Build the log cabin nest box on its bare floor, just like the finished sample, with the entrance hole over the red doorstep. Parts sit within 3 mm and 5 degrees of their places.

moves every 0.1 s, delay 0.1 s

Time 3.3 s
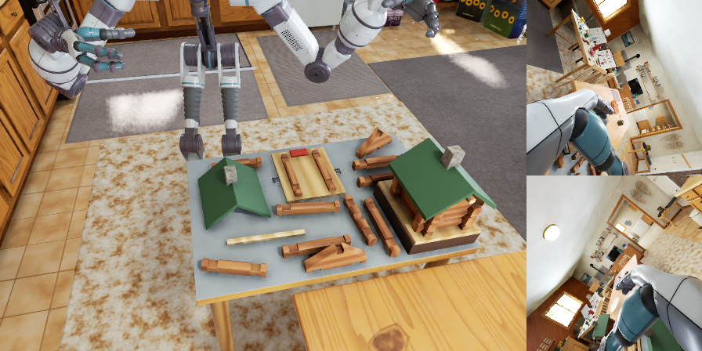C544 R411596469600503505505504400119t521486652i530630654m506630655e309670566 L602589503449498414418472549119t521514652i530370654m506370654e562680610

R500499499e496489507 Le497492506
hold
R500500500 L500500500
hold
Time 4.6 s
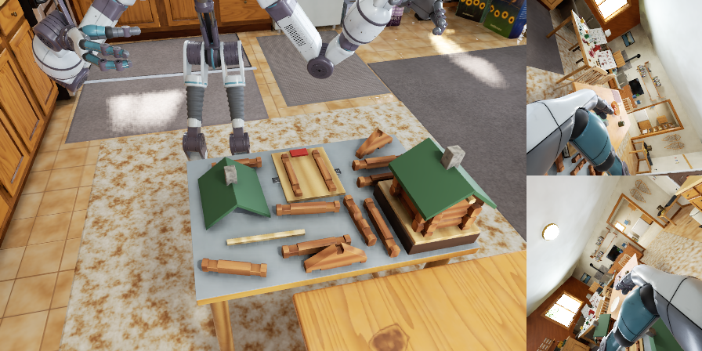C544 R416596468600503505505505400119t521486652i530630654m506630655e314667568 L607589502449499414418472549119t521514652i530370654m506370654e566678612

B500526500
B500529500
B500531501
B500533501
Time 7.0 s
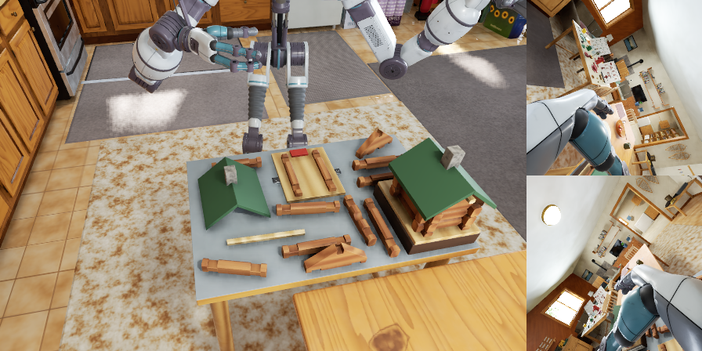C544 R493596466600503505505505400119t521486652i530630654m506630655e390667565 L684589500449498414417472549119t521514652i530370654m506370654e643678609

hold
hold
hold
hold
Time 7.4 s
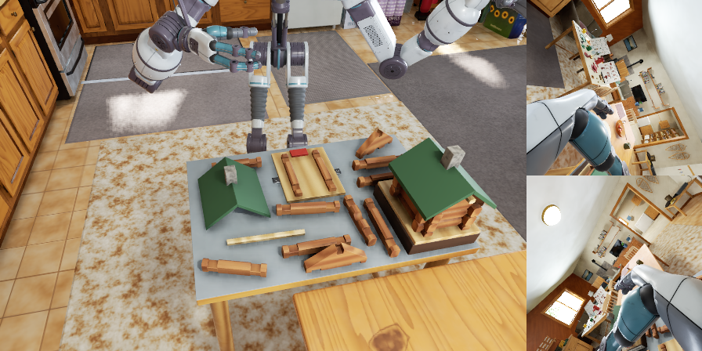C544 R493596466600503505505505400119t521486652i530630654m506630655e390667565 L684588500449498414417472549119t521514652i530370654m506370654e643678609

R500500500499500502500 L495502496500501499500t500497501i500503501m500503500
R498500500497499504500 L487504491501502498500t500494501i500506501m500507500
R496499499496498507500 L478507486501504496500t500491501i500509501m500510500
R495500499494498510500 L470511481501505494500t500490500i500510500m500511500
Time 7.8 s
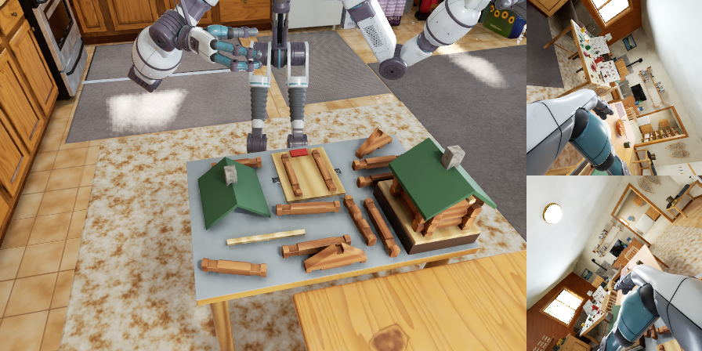C544 R493596466600507506506502400119t521486652i530630654m506630655e388665564 L680590498447500415418473551113t522509653i530376655m506375654e642679609

R495499499492498512500 L465513476502506493500t500490500i500510500m500511500
R495499499492497514500 L461514473502507493500t500489500i500510500m500511500
R495499499492497515500 L459515473502507493500t500489500i500510500m500511500
R494499499491497515500 L459516472502507493500t500489500i500511500m500511500
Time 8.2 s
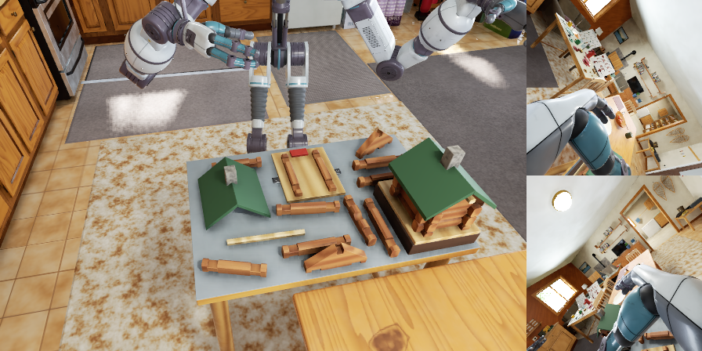C544 R491596465597524508510494401119t521486652i530630654m506630655e384659560 L666595489441507420420480557090t522498653i530387655m506387654e640680609

R494499499491497515500 L459515472502507492500t500489500i500511500m500511500
R494499499491498515500 L458515472502507492500t500489500i500511500m500511500
R495499499491498515500 L458515473502507493500t500490500i500511500m500511500
R496499500491497515500 L459515473502508493500t500491500i500511500m500511500
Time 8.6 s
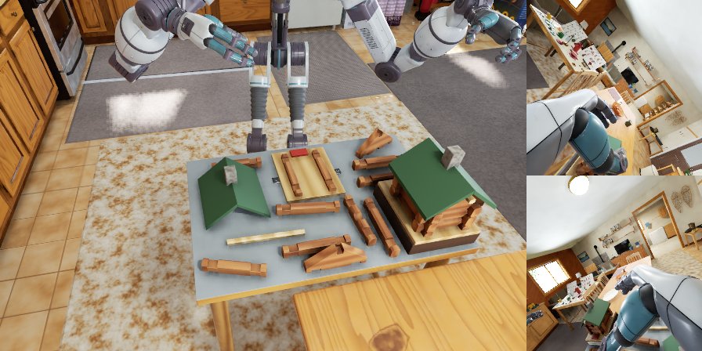C544 R488597465588546507516484403119t521486652i530630654m506630655e379650556 L647603477434517426425487564063t522484653i530401655m506401655e640681606

R496499500491497515500 L459515472502508492500t500491500i500506500m500505500
R495499500491497515500 L459515472502507492500t500492500i500506500m500505500
R495499500491497515500 L458514472502507492500t500499500m500502500
R496500500491497515500 L458514472502507492500t501488497i500513497m500507498e504497477
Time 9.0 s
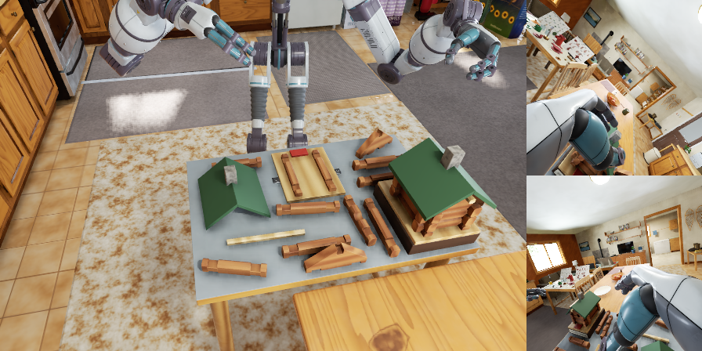C544 R485597465575566503525475406119t521486652i530630654m506630655e375641552 L629610466429527435431493572042t522473653i530411655m506410655e642679600

R496500500491497515500 L458515472502507493500t500499500i500501500m500502500
R496500500491497515500 L458515472502507493500t500497500i500502500m500501500
R496500500491497515500 L458515472502507492500t500489498i500505499m500504499
R496500500491497515500 L459515471502507492500t500501500i500498500m500499500
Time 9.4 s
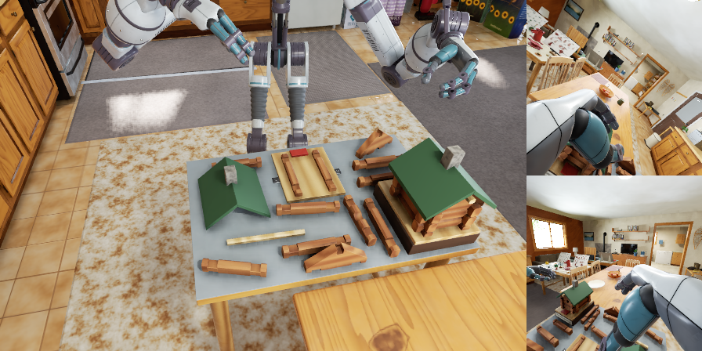C544 R483598465558581496536470412119t521486652i530630654m506630655e373634548 L610617454426537444439499579033t522469653i530416654m506414654e643678590

R496500501491497515500 L458515471502507493500
R496500501491497515500 L458515472502507493500t499508502m500497501
R496501501491497515500 L458515472502507492500
R497501500490497514500 L458514471502507492500
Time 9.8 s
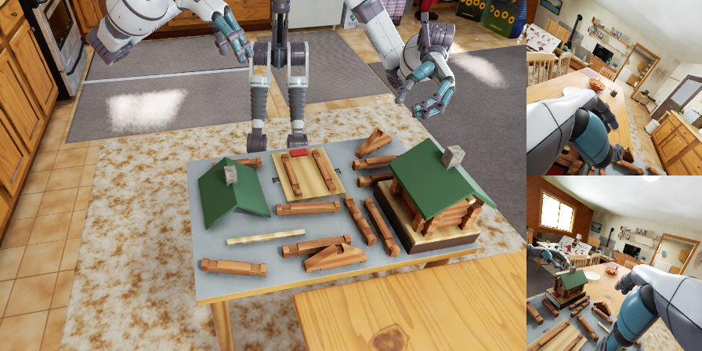C544 R480599464538591487547468418119t521486652i530630654m506630655e371627544 L591625442425547453448503585034t522469653i530415654m506414654e643676576

R497501500491497514500 L457514471502507492500
R497501501492498514500 L457515472502507492500
R496501501492498512500 L457515472502507492500
R497502501493498511500 L457515471502507493500
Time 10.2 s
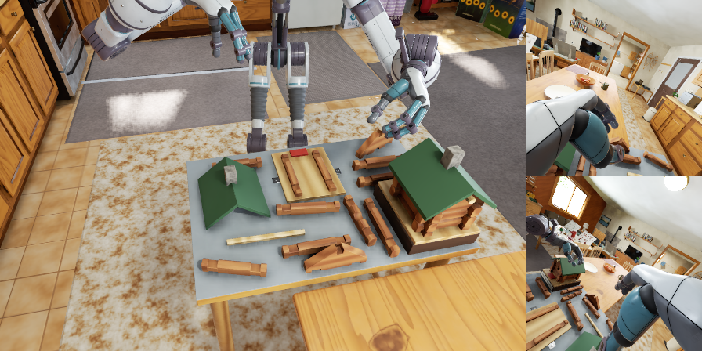C544 R478600464518595475558469424119t521486652i530630654m506630655e371622541 L573632430427558463458506591036t521471653i530415654m506414654e638673559

R498501501495498509500 L457515471502507493500
R498501500496498507500 L457515471502506492500
R498500500497499505500 L457514471502506492500
R499500500498500503500 L456514472502507493500
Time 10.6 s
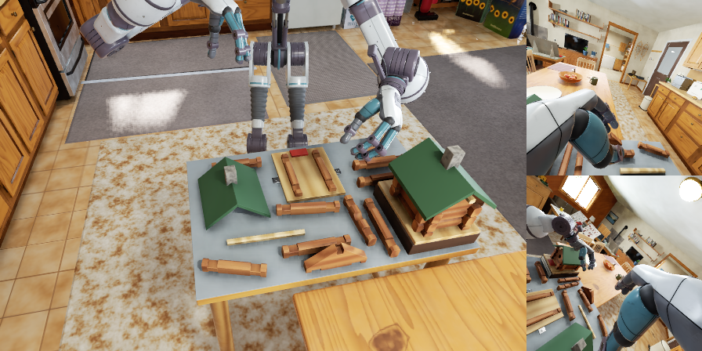C544 R476600464506594468564472429119t521486652i530630654m506630655e371620540 L554639418431567473469507595036t521471653i530414654m506414654e629671543

L456515472502507492500
L457515471501507492500
L457514471501507492500
L456515472502506492500
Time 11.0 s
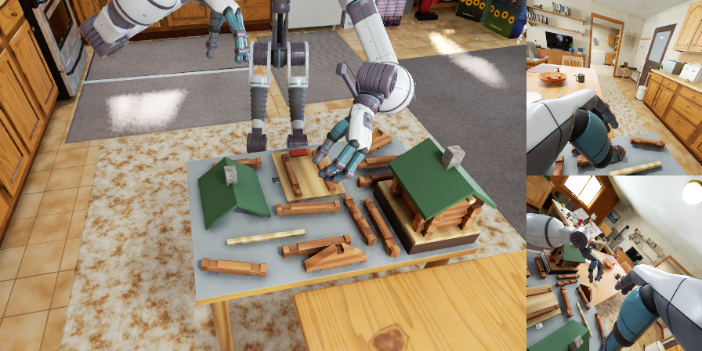C544 R476600464503594466565472429119t521486652i530630654m506630655e371619540 L535646407437576482481507598036t521471653i530414654m506414654e617666527

L456515472502506493500
L456516472501507493500
L457516471501507492500
L457516472501506492500
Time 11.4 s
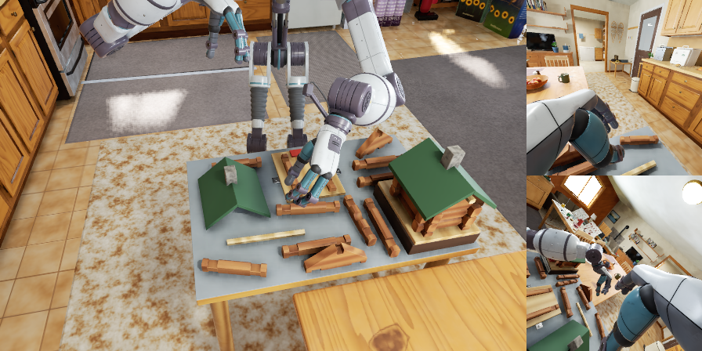C544 R476600464503594466565472429119t521486652i530630654m506630655e371619540 L514655394446584492494505600036t521471653i530414654m506414654e598658510

L457517472501506492500
L458521473501506493500
L460524474501506493500
L463528477501505493500
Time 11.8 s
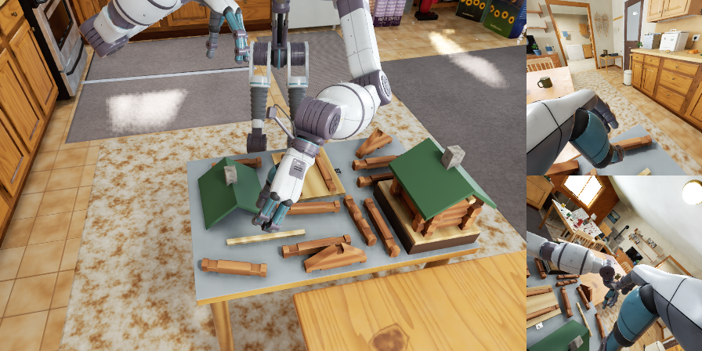C544 R476600464503594466565472429119t521486652i530630654m506630655e371619540 L498662383454589499503503600036t521471653i530414654m506414654e584650502

L470529481501504495500
L478530486500503496500
L486528491
L492524495499500499500e489497499
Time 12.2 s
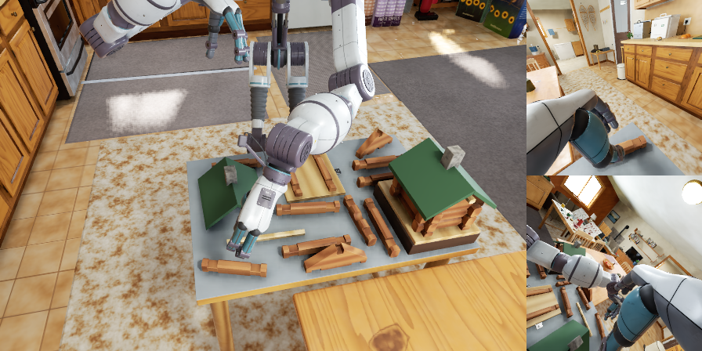C544 R476600464503594466565472429119t521486652i530630654m506630655e371619540 L485675375462592505511500599036t521471653i530414654m506414654e568642496

L497519497e495499500
L500512498e497502501
L500509500e499504501
L500502500500500500500
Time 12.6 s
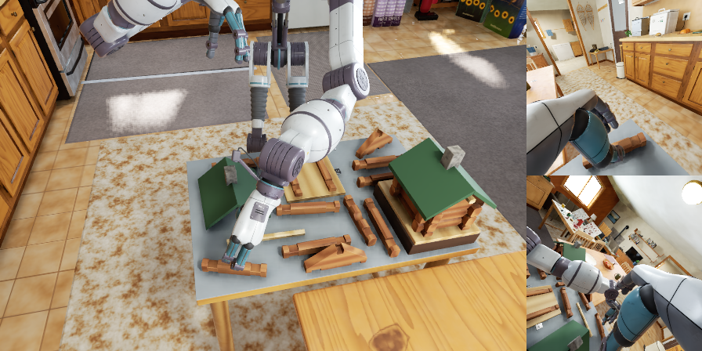C544 R476600464503594466565472429119t521486652i530630654m506630655e371619540 L483684374463593504511500599036t521471653i530414654m506414654e564642497

hold
hold
hold
hold
hold
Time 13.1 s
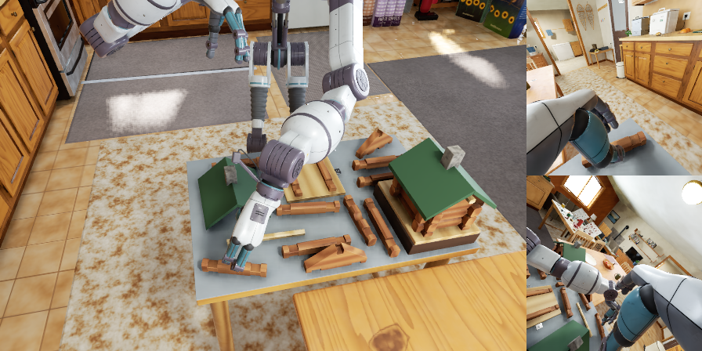C544 R476600464503594466565472429119t521486652i530630654m506630655e371619540 L483684374463593504511500599036t521471653i530414654m506414654e564642496

L502507497501499499500
L503514495
L502520496
L500523499500499500500
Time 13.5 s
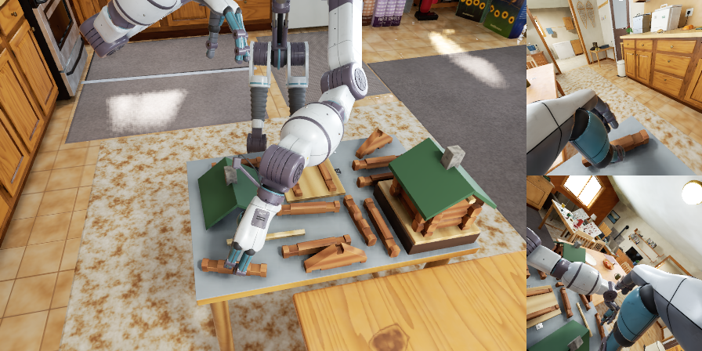C544 R476600464503594466565472429119t521486652i530630654m506630655e371619540 L484688372463593505511499599036t521471653i530414654m506414654e563641496

L499522500
L500518500
L500512500
L500508500
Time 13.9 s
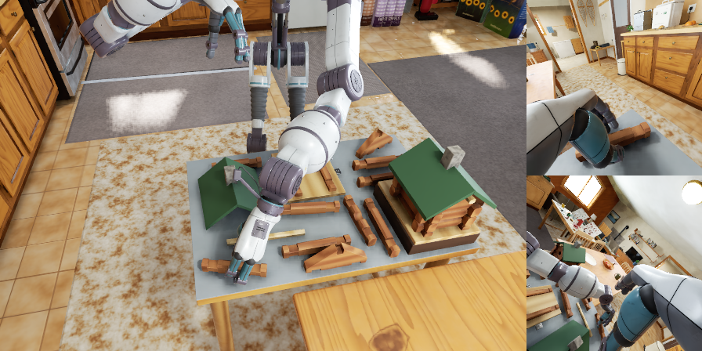C544 R476600464503594466565472429119t521486652i530630654m506630655e371619540 L484697372463593505510499600036t521471653i530414654m506414654e560643497

hold
hold
L500501500
hold
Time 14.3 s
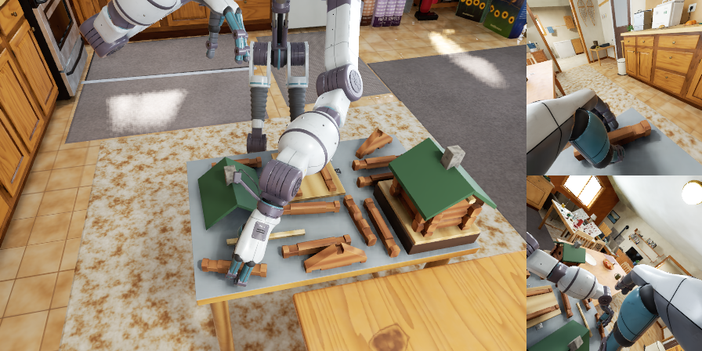C544 R476600464503594466565472429119t521486652i530630654m506630655e371619540 L484698372463593504510499600036t521471653i530414654m506414654e560643498

Lt500497500i500501500m500501500
Lt500493500i500504500m500505500
Li500508500m500508500
L500501500t500494499i500510500m500510500
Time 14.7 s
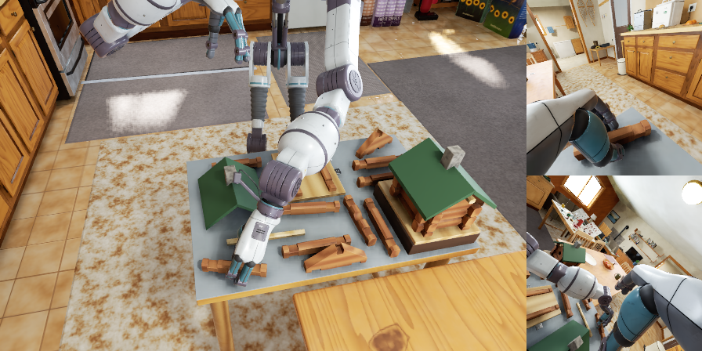C544 R476600464503594466565472429119t521486652i530630654m506630655e371619540 L484698372463593505510499600029t521466654i530417654m506416654e560643498

Lt500495500i500504500m500505500
Lt500500499i501500500m500501500
L500499500t501486496i500507497m500502498
L500494500t503473490i500517494m500508496
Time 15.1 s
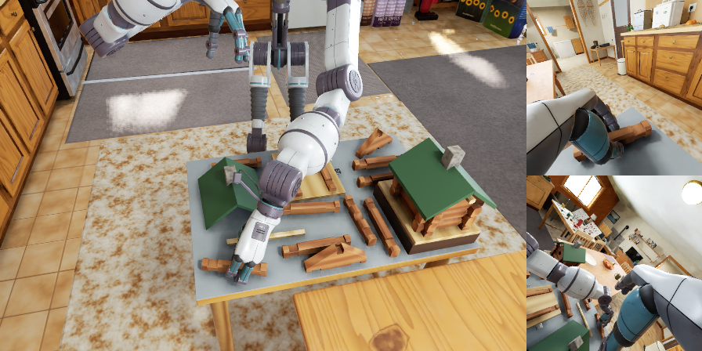C544 R476600464503594466565472429119t521486652i530630654m506630655e371619540 L484699372463593505510499600022t521464653i530422655m506422655e560643498

L501486500t504464486i499524491m500512495
L502474502i499523491
R500500501 L504465506
L511463517500499500500
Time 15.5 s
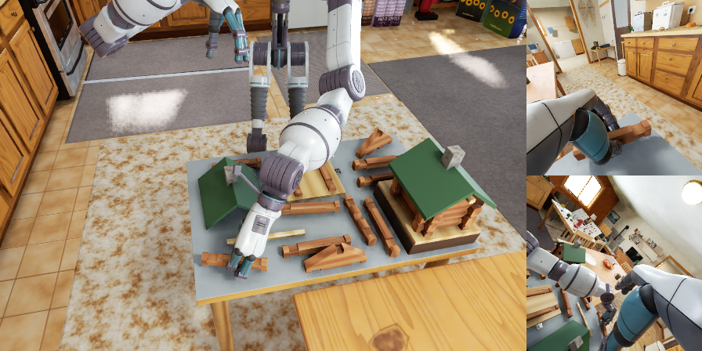C544 R476600464503594466565472429119t521486652i530630654m506630655e371619540 L485688373464593504510499600017t521461652i530423654m505422654e564643497

L519468528500498500500e539518510
L528478535501497500500e545523516
L534485537501497500500e545523520
L538492538501497500500e544523523
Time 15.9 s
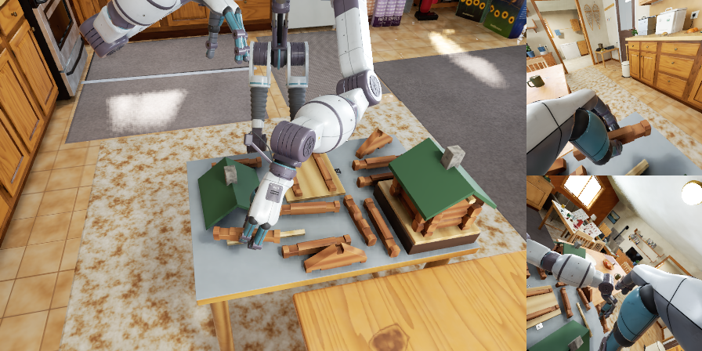C544 R476600464503594466565472429119t521486652i530630654m506630655e371619540 L494678385464593502505500600017t521461652i530423654m505422654e577650502

L539495537501497501500t504468487e543521524
L538500537502497501500e541519526
L538501537502497500500e539516527
L536500539501497500500e538515528
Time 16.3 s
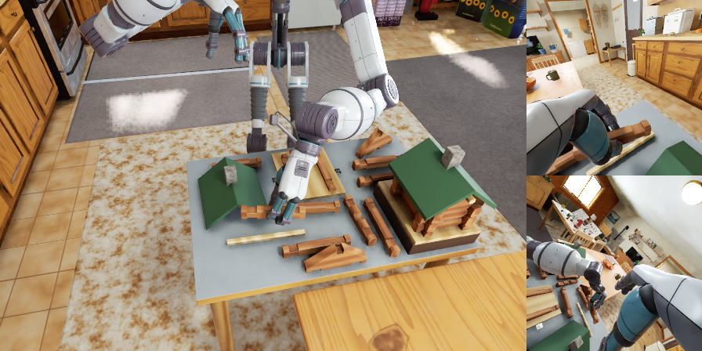C544 R476600464503594466565472429119t521486652i530630654m506630655e371619540 L510676402463593500500500600017t521461652i530423654m505422654e597660513

L534501541501496500500e537515530
L529502545502496500500e534514531
L523501548502497500500t504469488i500522492e530512532
L517500550501497500500e526512533
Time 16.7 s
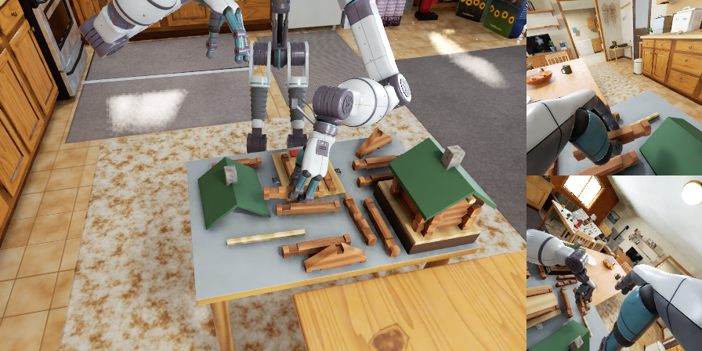C544 R476600464503594466565472429119t521486652i530630654m506630655e371619540 L524676420463593497493500600017t521461652i530423654m505422654e613667526

L512500552501496500500e523511532
L508501553502496500500
L506501553501497500500
L505501553501497500500t504470489i498520492m501511496
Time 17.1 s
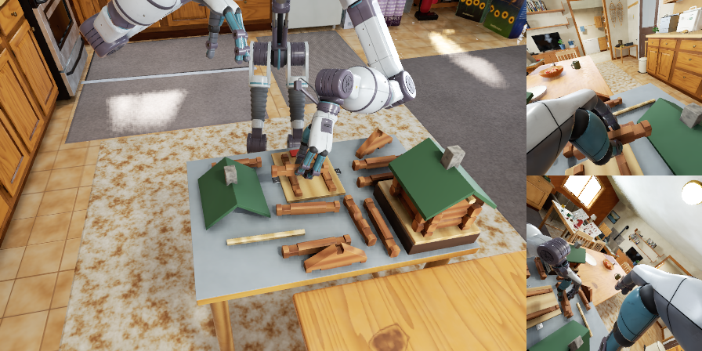C544 R476600464503594466565472429119t521486652i530630654m506630655e371619540 L529676446463593495487501599017t521461652i531423654m505422654e625674544

L505502553501497500500
L506504552501497500500t503471489e516506531
L509507549502497499500e518504532
L510513541502497499500e516503533
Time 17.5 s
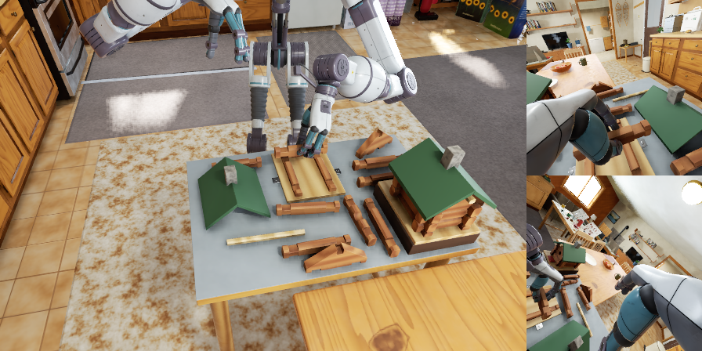C544 R476600464503594466565472429119t521486652i530630654m506630655e371619540 L532677466463593493482501598017t521461652i529423654m506423654e630677555

L510519532501498500500e515502532
L506523519501499500500e511503526
L503523507e505502517
L500518501e502501510
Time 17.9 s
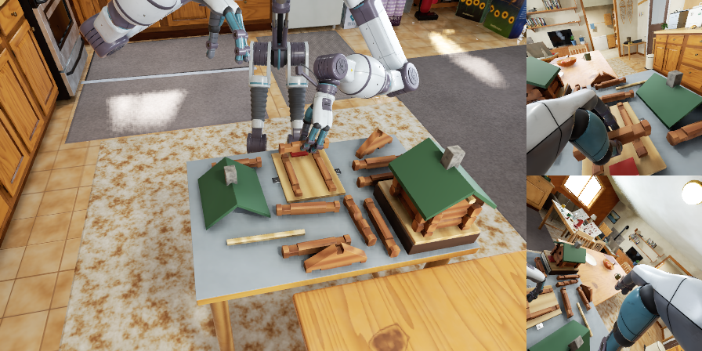C544 R476600464503594466565472429119t521486652i530630654m506630655e371619540 L535686477464593493480500598017t521461652i529423654m506423654e637678570

L500514500
L500506500
hold
hold
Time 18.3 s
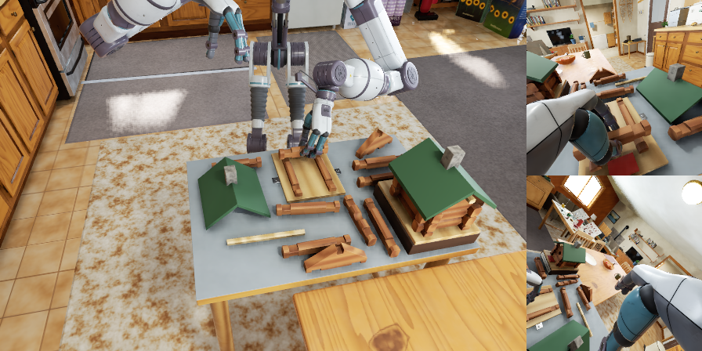C544 R476600464503594466565472429119t521486652i530630654m506630655e371619540 L535689477464593493480500598017t521461652i529423654m506423654e637678572

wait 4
L499503501499500500500
L498507501
L499510501499500500500
L500510500
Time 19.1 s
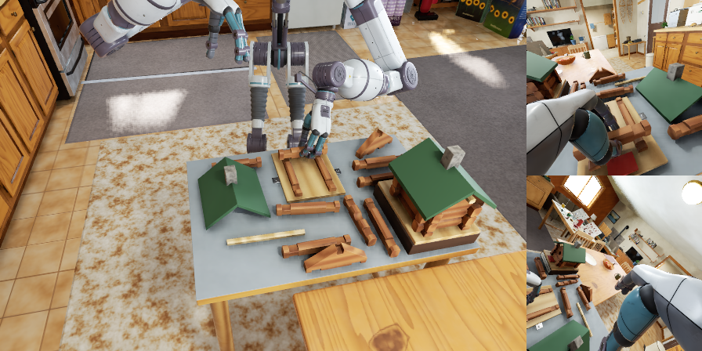C544 R476600464503594466565472429119t521486652i530630654m506630655e371619540 L535691478464593492480500598017t521461652i529423654m506423654e637679573

L500509500
L500508500
L500506500
L500504500
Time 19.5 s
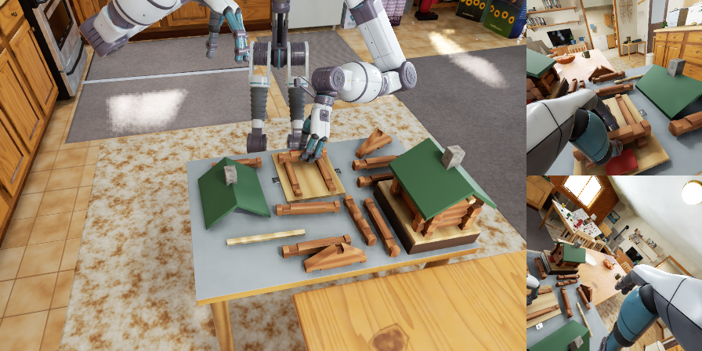C544 R476600464503594466565472429119t521486652i530630654m506630655e371619540 L535695478464593492480501598017t521461652i529423654m506423654e637680576

hold
hold
R504503499500497501500t500501501i500499501m500498500 L500502500t502478493i500515495m501508497
R509506499499494501500t500505501i500495501m500495500 Lt501493498i500505499m500503499
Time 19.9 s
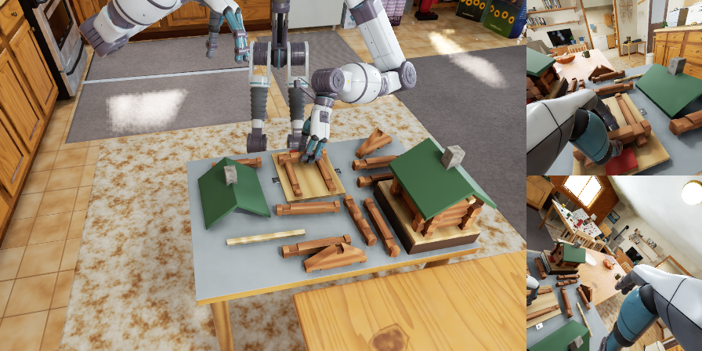C544 R476600464503594466565472429119t521486652i530630654m506630655e371619540 L535696478464593492480501598017t521461652i529423654m506423654e637680576

R515510499498491502500t500508501i500492501m500492500 Lt500501500i500499500m500499500
R520513499498488502500t500511501i500491500m500490500 L500501500
R525516498498485503500t500512501i500495499m500489500 L500500500i500499500m500499500
R527518498497484503500i500497498m500489500 L500497500t500501500m500499500
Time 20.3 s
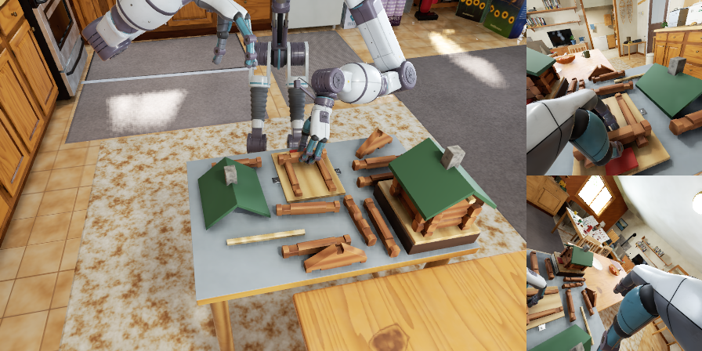C544 R482604464505593464574473439107t521493653i530619657m506622654e373622538 L535696478464593492480501598021t521463653i529421654m506421654e637680576

R529518498497483503500i500496499m500489500 L500493500t500502500i500497500m500497500
R529519499497482503500t500501498i500493499m500489500 L500487500t500507500i500493500m500493500
R529519498497482503500t500504499i500491500m500489500 L504478500500501499500t500507500i500493500m500494500e505493488
R529520498497482503500t500508500i500490500m500489500 L511470500499502497500t500505500i500496500e512488485
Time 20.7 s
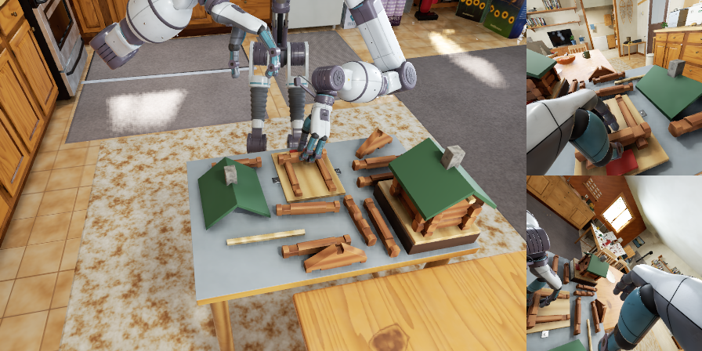C544 R496614462510592462590475465085t521503654i530611655m506607654e381628532 L535692478464593492480501598030t521467653i530417654m506416654e638679573

R529519498497483503500t500510500i500489500m500489500 L523465499497504495500e523479486
R529519498497483504500t500511500i500489500m500489500 L533465499497507493500
R529518498497482504500t500510500i500489500m500489500 L539466500496509491500
R529519498498482503500t500510500i500489500m500489500 L541468500496509491500
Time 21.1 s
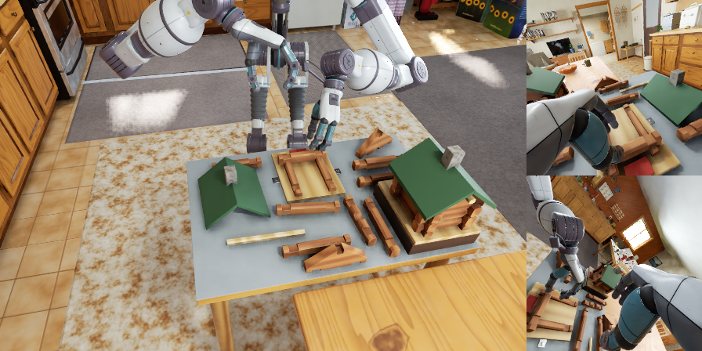C544 R508621461515591461597479488063t521513653i530599655m506594655e387632527 L544679477470595490486506599036t521471653i530414654m506414654e646671569

R529519498498483503500t500510500i500489500m500495500 L542470500496509491500
R529518498497483503500t500510500i500495500m500496500 L542470499495509491500e543450509
R529518498497483504500t500510500i500495500 L542470499495509491500t500500501e543445511
R528519498497483504500t501507499i500494499m500496499 L542469500496509491500e540442515
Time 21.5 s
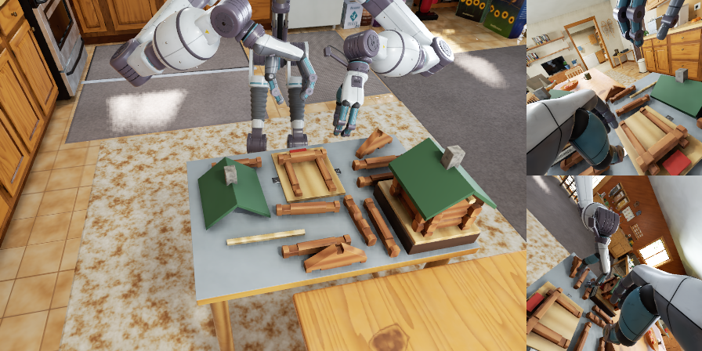C544 R521629460520590462598484515040t521525653i530587655m506585655e397635520 L563665477483597486501514599036t521471653i530414654m506414654e665652571

R529519498497482504500t500500499i500498500m500499500 L542470500496509491500e538438519
R528518497497483503500t500501500i500499500 L541470500495508491500e536431523
R525517498498485503500t500508499i500496499m500499500 L537474501496507492500e529436524
R523514498498486503500t501520496i500488497m500495498 L534475500497507493500e521446525
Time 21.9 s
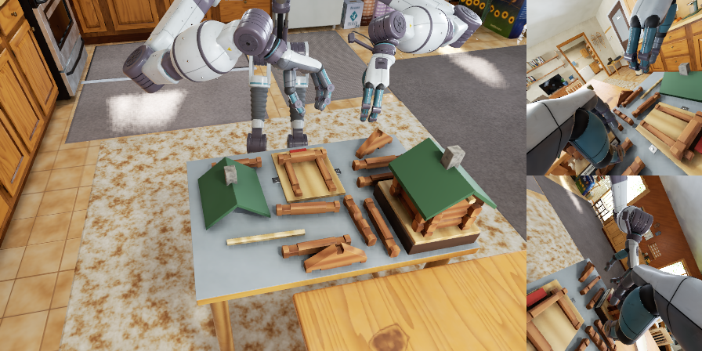C544 R534638459525590464591491541033t522530653i530583654m506583654e409637513 L581652476495598481517520597036t521471654i530414654m506414654e681625579

R520513499498488503500t500500501i500501500m500501500 L530479500497506494500e517441522
R516511499498491502500t500494501 L523483500497505495500e513448518
R512508499498492502500 L517486500498504496500e502499516
R512507499499493502500 L517488500498503497500e494535518
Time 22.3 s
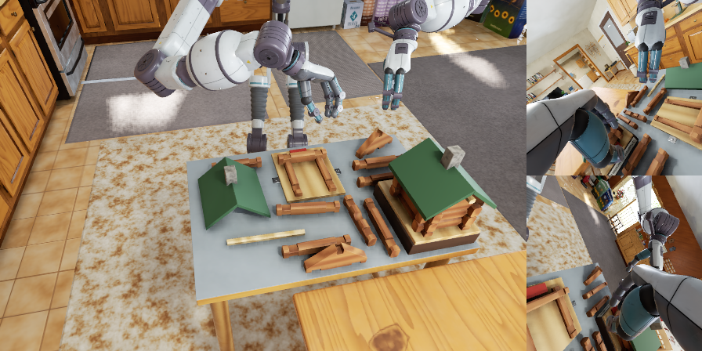C544 R543644459528590466581496558027t522535653i530582654m506583654e420637507 L595641476503597476529522593036t521471654i530414654m506414654e689603590

R513507498499493502500 L519489500498502497500e493537517
R517510498498490502500 L522486500498503495500e495527515
R523515498498486503500 L526482501497505494500
R528518498497484503500 L527481501497505494500
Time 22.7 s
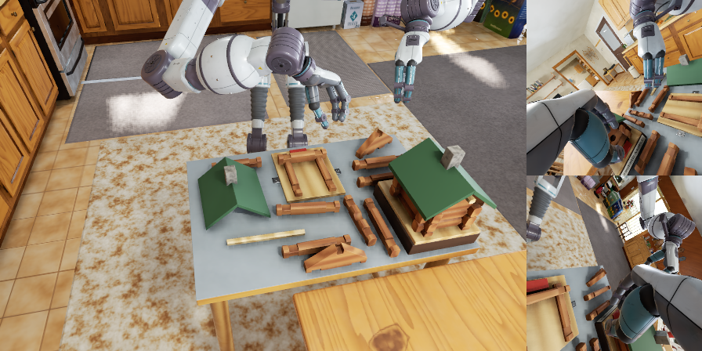C544 R549647458530590468574499567030t522533653i530583654m506583654e425637504 L602636476506596473534523591036t521471654i530414654m506414654e687614595

R529519498497483504500 L524484500498504495500
R529519498497483504500 L518488500498503496500
R529518497497483504500 L512492500499502497500
R529519497497483504500 L507496500499501498500
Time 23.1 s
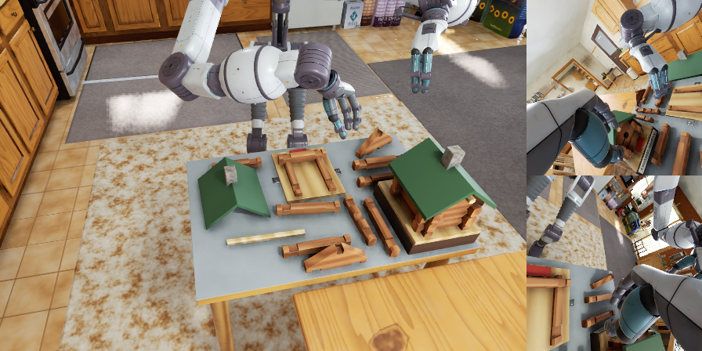C544 R561655457533590473554506584030t522533653i530583654m506584654e441636499 L612629476511594469542524587036t521471654i530414654m506414654e685620601

R530518497496483504500
R530518498496483504500 L500500500
R529518498497483504500
R529518497497483504500
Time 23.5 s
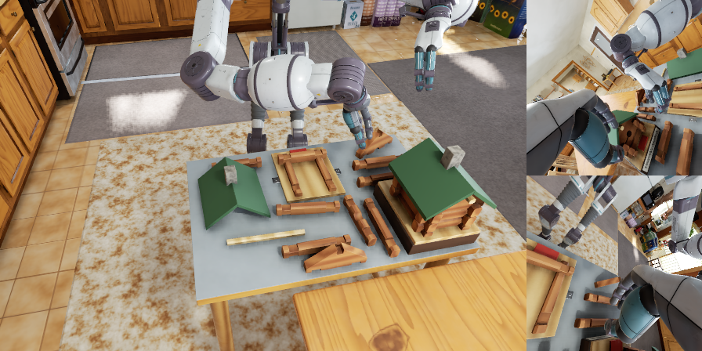C544 R574664456535591478529512595030t522533653i530583654m506584654e459633495 L614627476512594468543524587036t521471654i530414654m506414654e685620602

R529518498496483504500e542483494
R527517499496484504500e537476493
R524515498497486503500e533474494
R520515498497489503500e529478496
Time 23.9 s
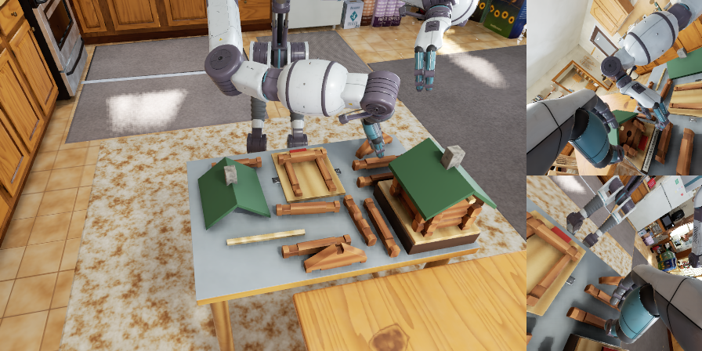C544 R587672455535592483503517598030t522533653i530583654m506584654e477625492 L614627476513594468543524587036t521471654i530414654m506414654e685620602

R516515499498491502500e524481497
R511514500499494501500e517486499
R505511499499497501500e509491499
R501508500e503496499
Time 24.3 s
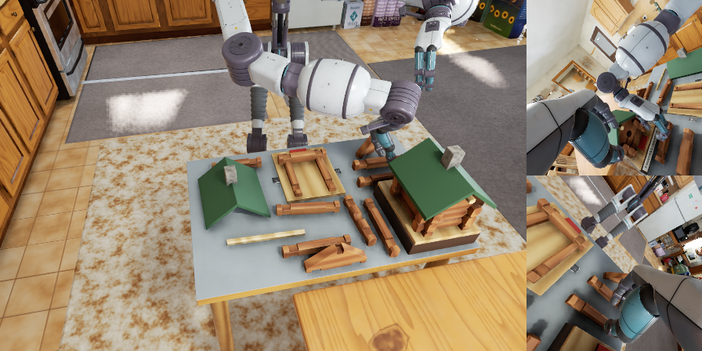C544 R594678455535593486488519597030t522533653i530583654m506584654e488617491 L614627476512594468543524587036t521471654i530414654m506414654e685620602

R500504500
hold
hold
R500500500
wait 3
